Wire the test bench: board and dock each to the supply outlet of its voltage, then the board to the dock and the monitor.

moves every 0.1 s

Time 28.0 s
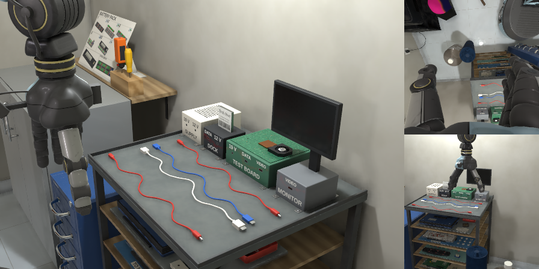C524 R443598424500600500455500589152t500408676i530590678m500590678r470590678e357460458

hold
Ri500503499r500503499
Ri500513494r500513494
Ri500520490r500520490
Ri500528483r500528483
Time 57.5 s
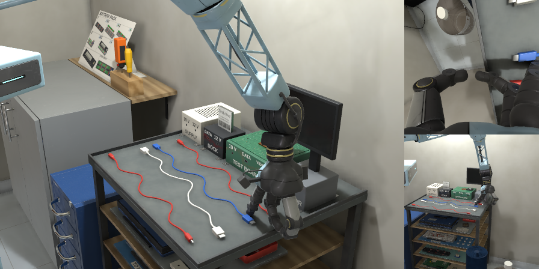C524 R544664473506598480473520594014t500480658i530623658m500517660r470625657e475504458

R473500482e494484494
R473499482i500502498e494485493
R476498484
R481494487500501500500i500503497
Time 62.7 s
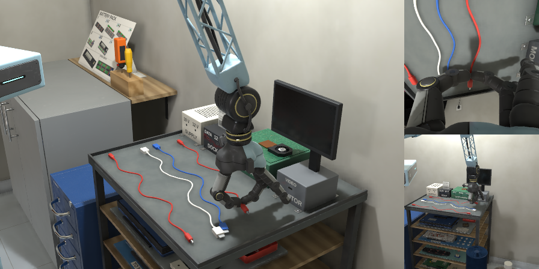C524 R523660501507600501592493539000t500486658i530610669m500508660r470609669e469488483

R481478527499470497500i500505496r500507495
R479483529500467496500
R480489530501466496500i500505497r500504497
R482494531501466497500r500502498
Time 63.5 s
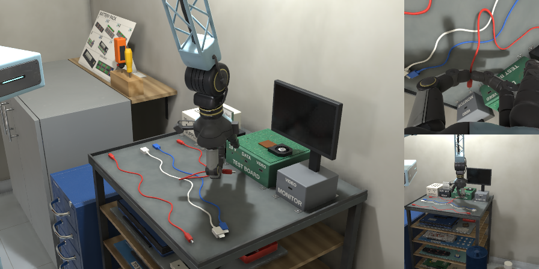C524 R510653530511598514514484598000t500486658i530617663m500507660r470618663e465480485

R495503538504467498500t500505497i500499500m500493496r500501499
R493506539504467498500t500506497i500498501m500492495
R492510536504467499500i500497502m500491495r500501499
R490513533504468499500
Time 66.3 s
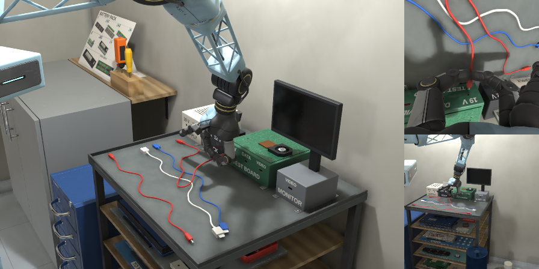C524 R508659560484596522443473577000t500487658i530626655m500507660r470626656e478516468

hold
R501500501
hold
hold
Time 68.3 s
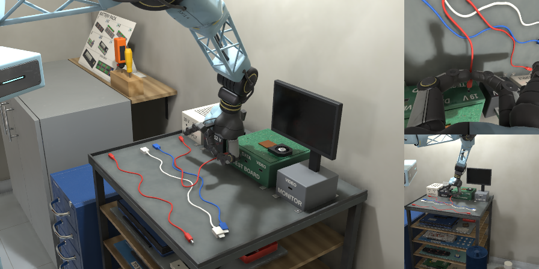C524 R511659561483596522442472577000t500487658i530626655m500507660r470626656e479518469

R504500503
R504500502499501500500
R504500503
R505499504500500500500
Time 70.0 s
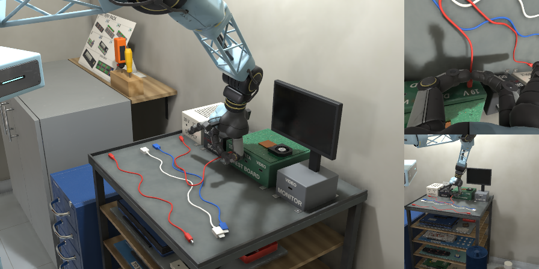C524 R514659564483596521443473577000t500487658i530626655m500507661r470626656e479520472

R499499499
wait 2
Rt500499499i500499501m500505499r500499501
Rt500495499m500510499
Rt500492499m500513499
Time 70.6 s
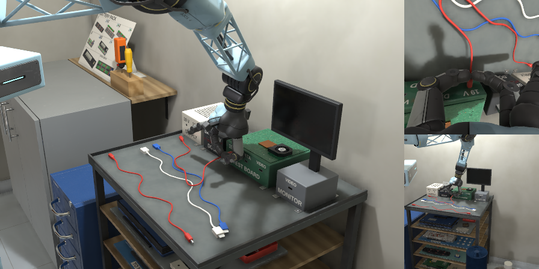C524 R514659563483596521443473577000t500487658i530626656m500509660r470625656e479520471

Rt500492500m500509501
R500500500t500496501m500503501
Rt500500501m500499500
R499498499t500501500
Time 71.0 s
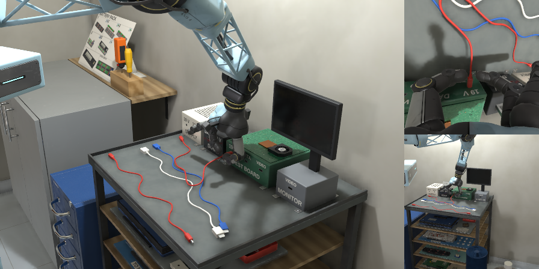C524 R514659563483596521443473577016t500479658i530625656m500519660r470625657e479520471

R497495498m500499500
R492489499499501500500
R485483501497504500500
R475482508493508499500
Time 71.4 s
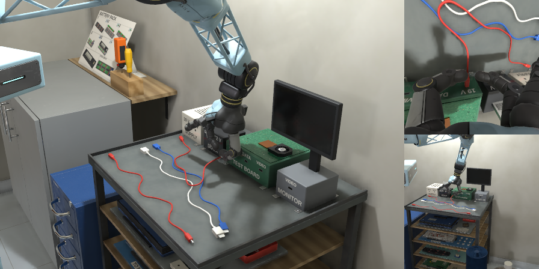C524 R510655563483597520445474579014t500480658i530625656m500518660r470625657e478514472

R465486517488513499500
R460492525485517499500
R460496527484518501500e483475565
R461498526484518502500e483487563
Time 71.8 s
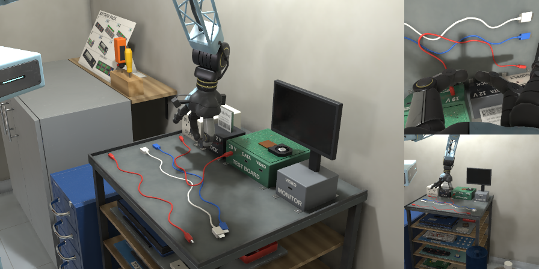C524 R497651571487599506462489592014t500480658i530625656m500518660r470625657e472499495

R460500527483520503500e483497561
R457502531482522504500
R462504528484520505500
R473503520489514505500
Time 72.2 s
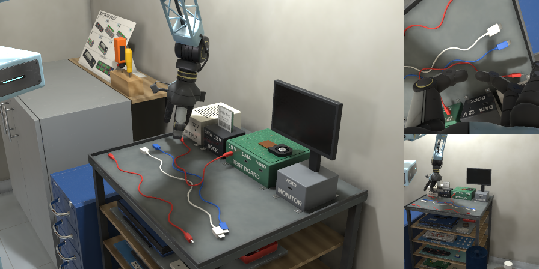C524 R477651584480597484495515599014t500480658i530625656m500518660r470625657e464500520

R485501510494508503500
hold
hold
R500500499500500500500
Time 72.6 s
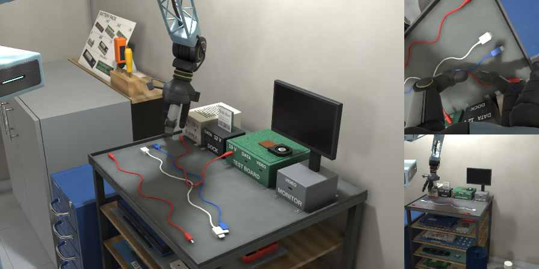C524 R473652586476595480502521598014t500480658i530625656m500518660r470625657e463502524

hold
hold
R507505495
R513511489500500501500
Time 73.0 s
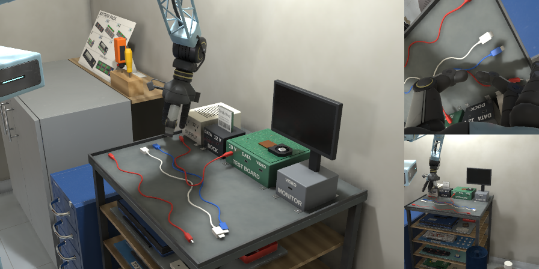C524 R473652586476595480502521598014t500480658i530625656m500518660r470625657e463503524

R516516487
R514519488
R505517491
R496513492
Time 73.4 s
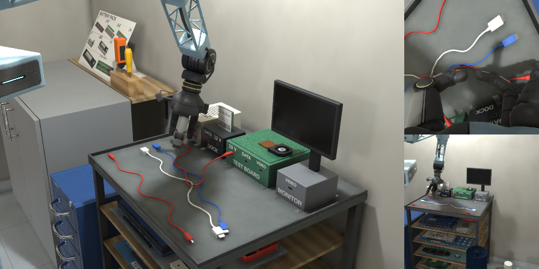C524 R479660581475595480502521598014t500480658i530625656m500518660r470625657e466509522

R485508489
R478503485
R474500483
R475498483
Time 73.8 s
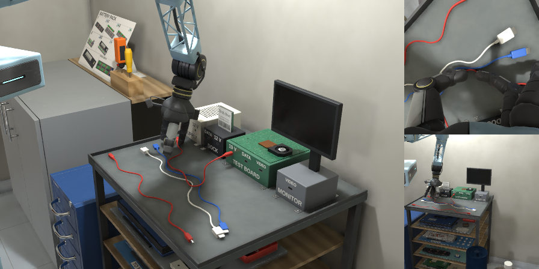C524 R471662575475595481502521598014t500480658i530625656m500518660r470625656e466505521

R482492487
R490486494500498500500
R497483503501490498500e495485499
R501484510503481496500
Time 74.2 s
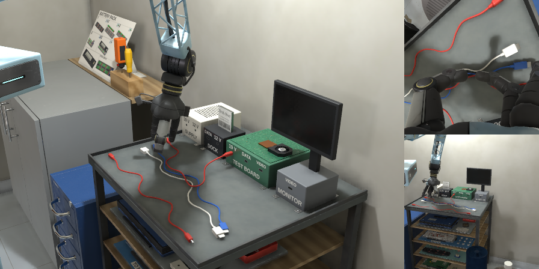C524 R466658572477595480499520598014t500480658i530625656m500518660r470625656e464498519

R502490516505473494500
R501495518507467493500
R501498519508465493500
R502498518509465494500
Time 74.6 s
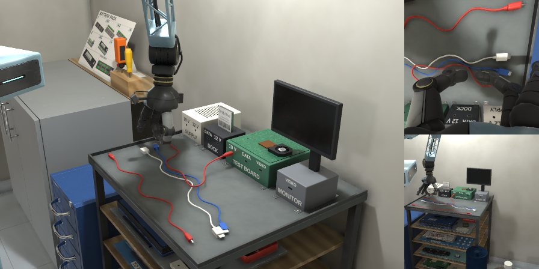C524 R467655580496599484453513588014t500480658i530625656m500518660r470625656e459492524

R502498517510464495500
R502498518511464497500
R503498517511465498500
R504499517511466499500e513506477
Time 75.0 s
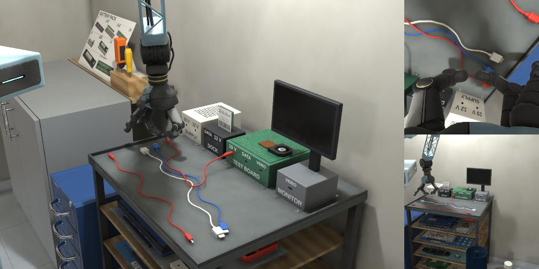C524 R469654588505600500415505552014t500480658i530625656m500518660r470625656e460490521

R504499517511467501500
R504499515510469502500
R504499514509471503500
R504499514508473504500
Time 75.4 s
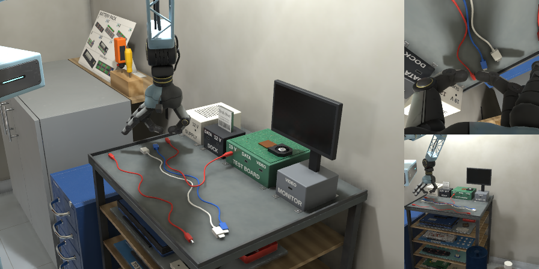C524 R470653595499599515400498507014t500480658i530625656m500518660r470625656e468498508

R504500513508474505500
R504500512507478505500
R503500510505482504500
R501500506503490502500
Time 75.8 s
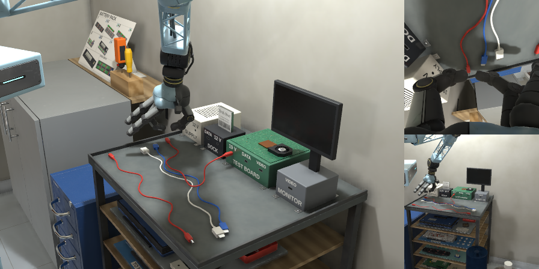C524 R471653601486597522404492473014t500480658i530625656m500518660r470625656e476514496

hold
R500499500501500500500
hold
hold
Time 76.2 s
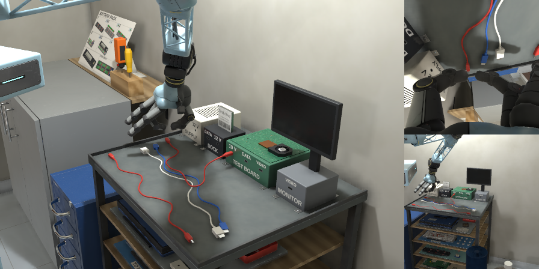C524 R471653601484596523405492470014t500480658i530625656m500518660r470625656e476516494

R499499498499505499500
R499497497497510497500
R498495496496517496500
R496495495494523496500e482462530
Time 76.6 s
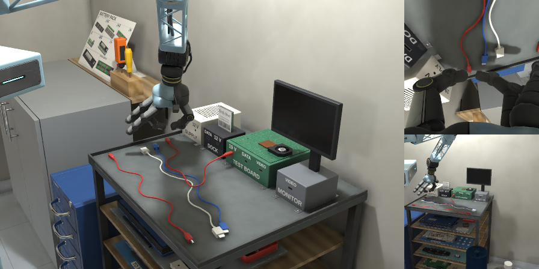C524 R471652600491597521401494485014t500480658i530625656m500518660r470625656e473507500

R497494494493527496500e477461537
R497495494492529496500e475465540
R497496493490530496500e475473540
R497498493489532498500
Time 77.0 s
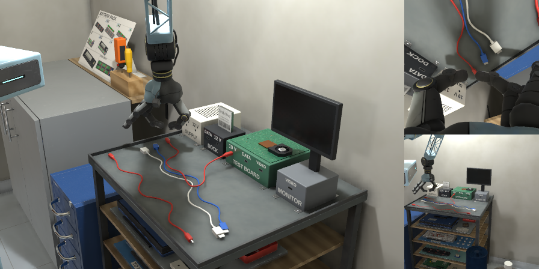C524 R470651597502599513402499522014t500480658i530625656m500518660r470625656e463493516

R497499493489534499500
R498500493489534500500
R498500493489534502500
R498500493490534503500
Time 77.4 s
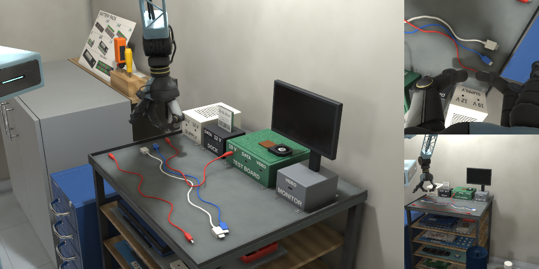C524 R469651594505600495425507566014t500480658i530625656m500518660r470625656e457491527

R499500492490534504500
R499501492491533505500
R500502492492533507500
R500503491493532507500
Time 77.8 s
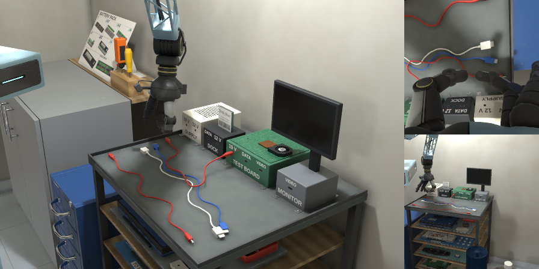C524 R469651590489597480472516595014t500480658i530625656m500518660r470625656e458496529

R500502493495527506500
R499502495497518505500e510513491
R500501497498511503500
hold
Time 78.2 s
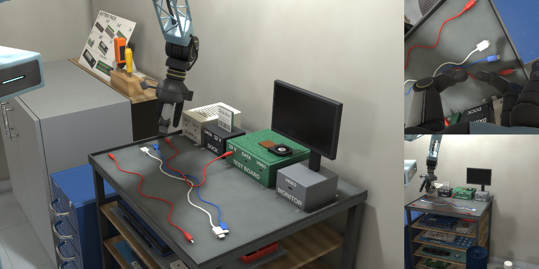C524 R468652588476595480501521598014t500480658i530625656m500518660r470625656e462501527

hold
R500499502501494499500
R500498504502488497500
R499497508504479495500
